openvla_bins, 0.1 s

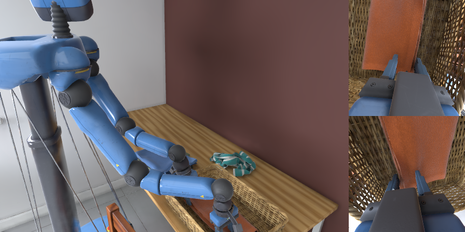R 194 441 905, 15 87 47, 84 -37 40, 45. L 87 369 1063, 34 93 14, -84 37 -40, 48. Base. Camera 805, 0 -92 -39

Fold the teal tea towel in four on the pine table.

125 123 124 125 127 131 123 125 123 124 126 126 132 134 128 128 128
